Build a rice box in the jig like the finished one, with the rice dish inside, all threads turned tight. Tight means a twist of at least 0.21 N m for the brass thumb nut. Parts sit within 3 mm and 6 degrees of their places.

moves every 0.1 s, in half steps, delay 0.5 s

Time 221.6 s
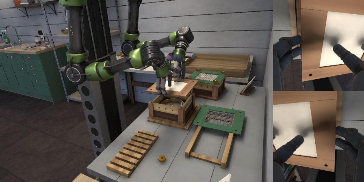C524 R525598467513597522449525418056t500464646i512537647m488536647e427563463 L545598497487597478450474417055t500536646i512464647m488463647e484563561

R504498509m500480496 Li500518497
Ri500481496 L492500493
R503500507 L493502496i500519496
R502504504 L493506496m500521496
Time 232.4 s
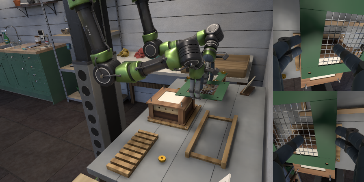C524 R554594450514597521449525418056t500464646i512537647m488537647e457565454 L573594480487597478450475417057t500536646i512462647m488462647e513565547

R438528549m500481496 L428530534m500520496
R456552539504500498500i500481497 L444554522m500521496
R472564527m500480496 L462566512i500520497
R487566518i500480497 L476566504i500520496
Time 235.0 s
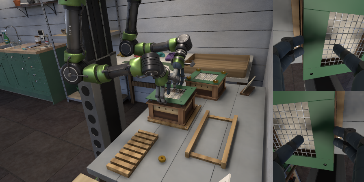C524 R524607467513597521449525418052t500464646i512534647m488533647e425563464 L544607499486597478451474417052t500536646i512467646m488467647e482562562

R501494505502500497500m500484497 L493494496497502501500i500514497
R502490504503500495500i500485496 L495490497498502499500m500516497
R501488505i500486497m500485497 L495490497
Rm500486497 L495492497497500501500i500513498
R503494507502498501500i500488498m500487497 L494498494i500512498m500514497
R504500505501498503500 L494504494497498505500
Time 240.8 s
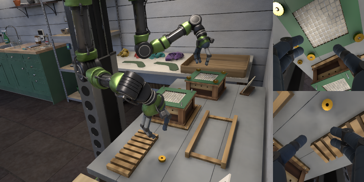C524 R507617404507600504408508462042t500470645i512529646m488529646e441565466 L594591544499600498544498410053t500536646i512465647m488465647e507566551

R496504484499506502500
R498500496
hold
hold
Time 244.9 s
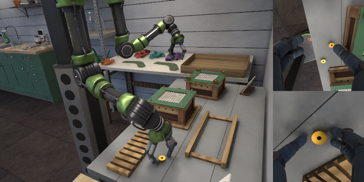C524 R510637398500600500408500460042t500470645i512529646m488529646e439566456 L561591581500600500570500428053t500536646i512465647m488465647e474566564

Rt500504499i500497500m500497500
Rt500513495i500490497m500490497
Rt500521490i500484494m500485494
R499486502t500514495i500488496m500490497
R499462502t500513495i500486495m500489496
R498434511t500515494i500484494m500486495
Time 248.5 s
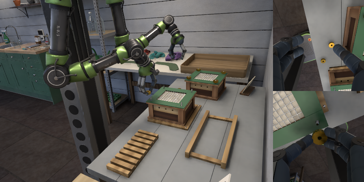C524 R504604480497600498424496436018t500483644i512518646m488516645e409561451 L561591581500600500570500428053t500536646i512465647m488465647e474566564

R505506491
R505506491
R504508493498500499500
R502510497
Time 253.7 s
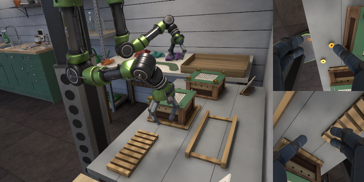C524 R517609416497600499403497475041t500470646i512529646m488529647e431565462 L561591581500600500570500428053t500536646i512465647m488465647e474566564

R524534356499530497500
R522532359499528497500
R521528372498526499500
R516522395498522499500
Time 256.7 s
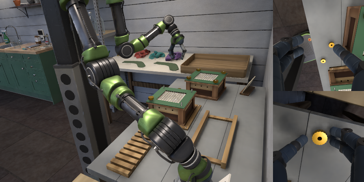C524 R528637352500600500402500522031t500476646i512524646m488524647e462556423 L561591581500600500570500428053t500536646i512465647m488465647e474566564

Rt500520491i500484495m500484494
R499490502t500521490i500483493m500482493
R499468502t500519492i500484494m500483494
R499442509500498500500t500518493m500484494
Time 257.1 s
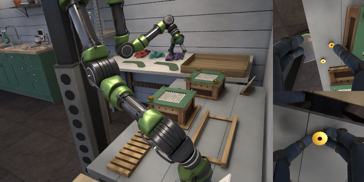C524 R528637352500600500402500522021t500481645i512520646m488519647e462556423 L561591581500600500570500428053t500536646i512465647m488465647e474566564

R503418523500496500500t500517493
R508412545500492500500
R514418574500486500500t500517493i500485494
R520434598500482500500
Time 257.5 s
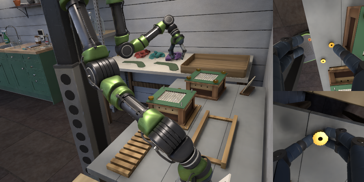C524 R528635352500600500402500522017t500484644i512519646m488518646e462556423 L561591581500600500570500428053t500536646i512465647m488465647e474566564

R524452622502478501500
R528464636501476503500
R530470644501474503500
R530472647502472501500
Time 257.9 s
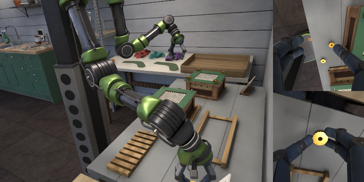C524 R530622358500600499402500518018t500484644i512519646m488518646e459559430 L561591581500600500570500428053t500536646i512465647m488465647e474566564

R529472646502472501500
R530474644502472501500t500516494i500486495m500485495
R530474644500474500500
R530474644502474501500
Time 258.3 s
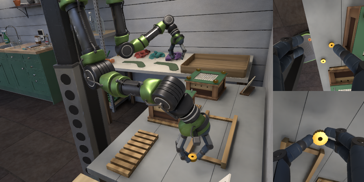C524 R534615377499600499400499506018t500484644i512519646m488518646e456562438 L561591581500600500570500428053t500536646i512465647m488465647e474566564

R530472644502474501500m500486495
R529472646502472501500t500515494
R529472646502472501500
R530472644500472500500i500487495
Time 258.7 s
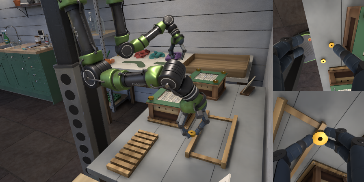C524 R540610404498600499401498488018t500483645i512519646m488517646e451564449 L561591581500600500570500428053t500536646i512465647m488465647e474566564

R530472644500474500500
R530472644502474501500
R529472646502474501500
R530472644502472501500
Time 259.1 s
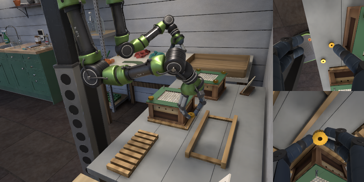C524 R546606429498600498404497472018t500483645i512518646m488517646e450565453 L561591581500600500570500428053t500536646i512465647m488465647e474566564

R530474644500472500500
R529474641502474501500
R526476635502476501500
R523484621502478501500
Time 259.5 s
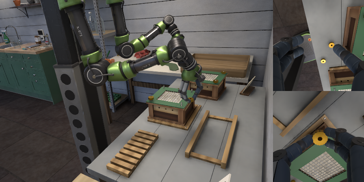C524 R551601454497600498410497457018t500483645i512518646m488517646e453564456 L561591581500600500570500428053t500536646i512465647m488465647e474566564

R518504597500482500500
R513526571500486500500
R507542542
R504544521
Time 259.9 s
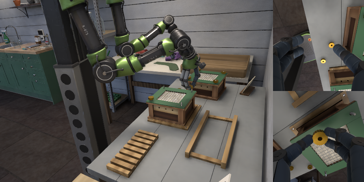C524 R557597478497600497417496444018t500483645i512518646m488517646e461563460 L561591581500600500570500428053t500536646i512465647m488465647e474566564

R499530506
R497514501
hold
hold
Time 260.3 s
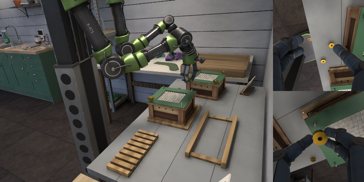C524 R560600492497600496423495437018t500483645i512518646m488517646e466561464 L561591581500600500570500428053t500536646i512465647m488465647e474566564

hold
hold
R497498498
hold
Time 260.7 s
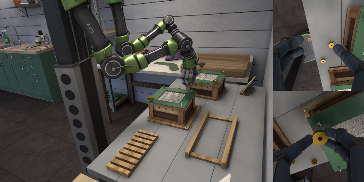C524 R560604493497600496423495436018t500483645i512518646m488517646e465561464 L561591581500600500570500428053t500536646i512465647m488465647e474566564

hold
R497498498
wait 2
R499498497
R500500496
R502502492
R503504490
R503504490
R503504490
R503504490
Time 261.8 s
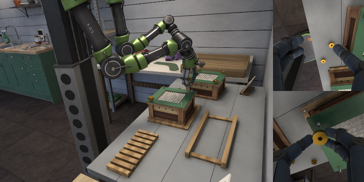C524 R560604493497600496423496436018t500483645i512518646m488517646e465561464 L561591581500600500570500428053t500536646i512465647m488465647e474566564

R505504491t500514495i500486495
R504504493
R501508494
R499510497
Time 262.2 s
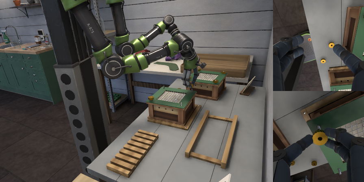C524 R561605492497600497423496436018t500483645i512518646m488517646e466561464 L561591581500600500570500428053t500536646i512465647m488465647e474566564

R497512498t500514495i500487495m500487495
R497512498i500488495
R497512498t500513495m500488495
R498512499i500488496
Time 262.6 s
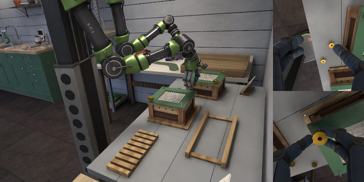C524 R562606491497600497423496436018t500483645i512518646m488517646e466561463 L561591581500600500570500428053t500536646i512465647m488465647e474566564

R498512499
R498510499
Rt500515494m500487495
R498498499i500487495
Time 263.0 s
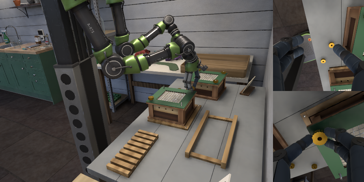C524 R562609490497600496423495436018t500482645i512518646m488517646e466561463 L561591581500600500570500428053t500536646i512465647m488465647e474566564

hold
hold
hold
hold
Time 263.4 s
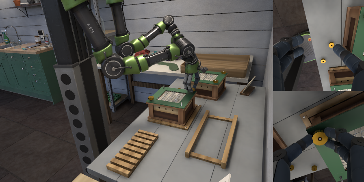C524 R562610490497600497423496436018t500483645i512518646m488517646e466561463 L561591581500600500570500428053t500536646i512465647m488465647e474566564

hold
Rt500513495m500487495 L487510483500508500500t500498500i500502500m500502500
Rt500506498i500494498m500494498 L475526464500516500500t500495500i500505500m500505500
Rt500499500i500501500m500501500 L459546436500528500500t500495500
R498494499t500498500i500502500m500502500 L447562417501536498500t500496499
R497474498t500497500i500503500m500503500 L440572403501542498500t500486497i500510498m500510498
R495452497t500496500i500503500m500503500 L434578397498546499500t500495499i500504499m500503499
R490432489t500491500i500508500m500508500 L431580393498548499500t500502500i500499500m500499500
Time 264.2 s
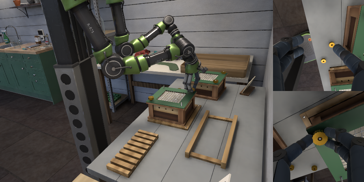C524 R563610490497600497423496436018t500483645i512518646m488517646e466561463 L560592580499600500568500427052t500535646i512466647m488466647e474566564

R484426476500502500500i500506500 L431582393498548499500t500506501i500496501m500496501
R473436456502506501500 L434580397500546500500
R459454433502510501500 L437574403498544499500t500502501
R444474408503514499500 L447560421498536499500
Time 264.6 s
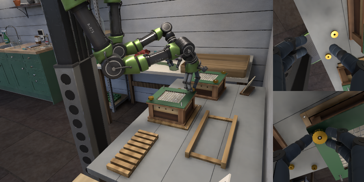C524 R562607490497600497423496436025t500479645i512522646m488521646e466561463 L551604564500600501548501412032t500524644i512475646m488475646e459565560

R432486389501516498500 L460544438498528499500
R425492377501518498500 L475526464
R422494374500518500500 L487512483
R420494373500518500500
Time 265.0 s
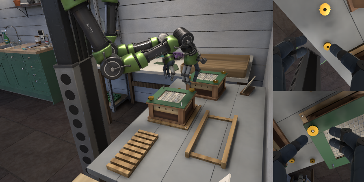C524 R559596484497600497421496438039t500472645i512527646m488528646e464562461 L540618546500600501522501403042t500530645i512471647m488471646e449563562

R420494373500518500500
R420494373500518500500
R420496373500518500500
R422496374500518500500
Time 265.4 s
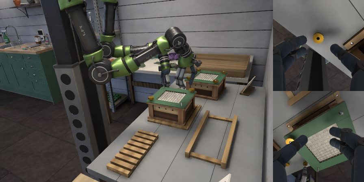C524 R547594464498600499415498447039t500471645i512528646m488528646e451565457 L534624538500600500510500401042t500530646i512471647m488471646e447562565

R422496374498518499500
R422494374498518499500
R420494373498520499500
R420494373500520500500
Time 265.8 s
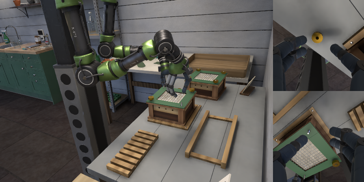C524 R533593442499600500410499456039t500471645i512528646m488528646e440566457 L534624538500600500510500401042t500530646i512471647m488471646e447562565

R420496373500518500500
R426496376499518502500
R430496383499516502500
R441494404499514502500
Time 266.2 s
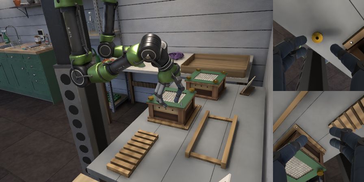C524 R520592421500600500406500466039t500471645i512528646m488528646e436566459 L534624538500600500510500401042t500530646i512471647m488471646e447562565

R453496427498510499500
R472496457498506499500
R486498480
hold
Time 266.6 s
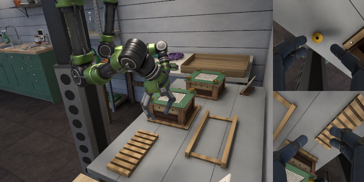C524 R507592400500600501403500476039t500471645i512528646m488528646e438566457 L534624538500600500510500401042t500530646i512471647m488471646e447562565

hold
hold
hold
hold
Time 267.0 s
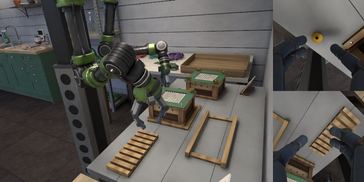C524 R502591390501600501402501481039t500471645i512528646m488528646e440566454 L534624538500600500510500401042t500530646i512471647m488471646e447562565

R498500503
hold
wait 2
R499498502 L497514501
L496532500
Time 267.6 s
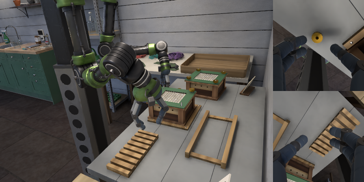C524 R502591390500600500402500481039t500471645i512528646m488528646e440566454 L534624538500600500510500401042t500530646i512471647m488471646e447562565

L495550501
L495556501500502500500
L495552501
L497542501
L497526501500500500500
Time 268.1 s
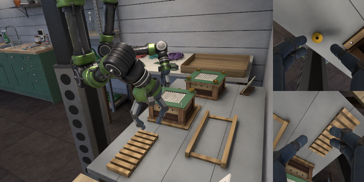C524 R502592390500600500402500481039t500471645i512528646m488528646e440566454 L534625538500600500510500401042t500530646i512471647m488471646e447562565

hold
hold
hold
hold
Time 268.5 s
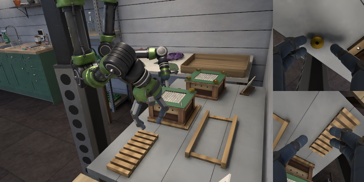C524 R502592390500600500402500481039t500471645i512528646m488528646e440566454 L533634538500600500509500400042t500530646i512471647m488471646e448563565

hold
hold
L498500503
hold
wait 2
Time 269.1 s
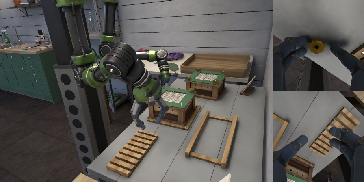C524 R502592390500600500402500481039t500471645i512528646m488528646e440566454 L533637538500600500510500400042t500530646i512471647m488471646e448563565

Lt500495500i500504500m500504500
Lt500488500i500512500m500512500
Lt500488500i500512500
Lt500495498i500504499m500503499
Lt500485494i500511496m500511496
Lt500483493i500514495m500513496
L497494501t500486495i500513496m500512497
L497476501t500483493i500516494m500514495
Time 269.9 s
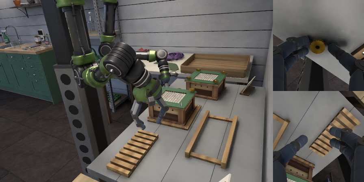C524 R502592390500600500402500481039t500471645i512528646m488528646e440566454 L533637539500600500510500400025t500521646i512479647m488479647e448563565

L498450499t500482492i500518493m500515494
L499418497t500482493i500517494
L501392491500502500500t500483493
L499374478500508500500t500480491i500519493m500516494
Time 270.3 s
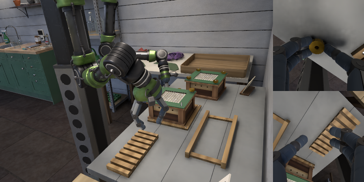C524 R502592390500600500402500481039t500471645i512528646m488528646e440566454 L533637539500600500510500400018t500517644i512481646m488482646e448563565

L500368461500514500500t500478490i500521492m500518493
L502378436502524501500t500476488i500523490m500520491
L505394414502532501500i500522491m500519492
L505418391502538501500t500477489
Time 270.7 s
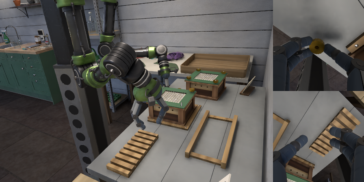C524 R502592390500600500402500481039t500471645i512528646m488528646e440566454 L533625538500600500509500400018t500517644i512481646m488483645e446562565

L506438375500544500500
L506460363500548500500
L507476357500550500500
L506486354500550500500
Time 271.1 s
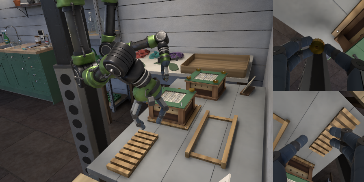C524 R502591390500600500402500481039t500471645i512528646m488528646e440566454 L534604528500600501497501400017t500516644i512482646m488484645e452564568

L505490353500550500500
L505492353500550500500
L505494356500550500500
L507496361500548500500
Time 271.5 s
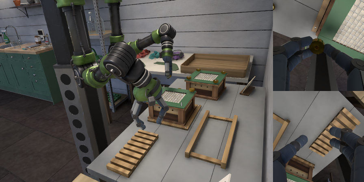C524 R502592390500600500402500481039t500471645i512528646m488528646e440566454 L535596506501600502471502404017t500516644i512482646m488484645e469566564

L507500373500546500500
L504514397500538500500t500478490
L502528424498528499500
L500544453498516499500
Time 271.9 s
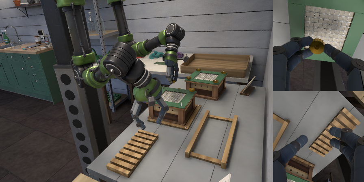C524 R502592390500600500402500481039t500471645i512528646m488528646e440566454 L536595484502600503447503415017t500516644i512482646m488484645e481565554

L500548477498510499500
L500536493
L500518500
Lt500481492i500520492m500517493
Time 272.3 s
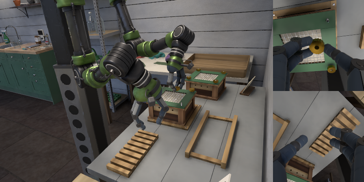C524 R502592390500600500402500481039t500471645i512528646m488528646e440566454 L537597462502600504426504432017t500516644i512482646m488484645e494559536

Lt500486495i500516494m500513495
hold
Li500515494
Lm500512495
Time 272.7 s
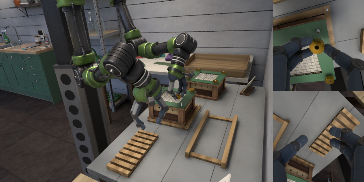C524 R502592390500600500402500481039t500471645i512528646m488528646e440566455 L537603459503600503424504436017t500516644i512482646m488484645e494558534

hold
hold
L498498503
hold
